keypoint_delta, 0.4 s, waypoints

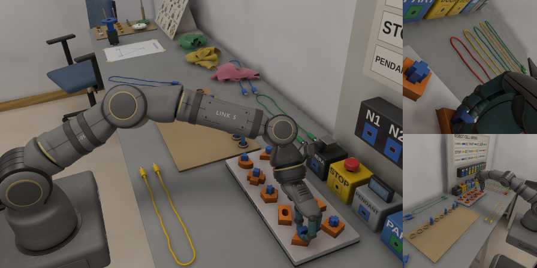R 171 584 474, -4 100 -5, 35 -3 -94, 8, tips 12 28 105, 20 50 106, 5 49 106. Base. Camera 635, -4 56 82, 100 7 0

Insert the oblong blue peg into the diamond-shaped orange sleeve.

R499478504497500506503500492t500496500i500503500m500503500 B500500500
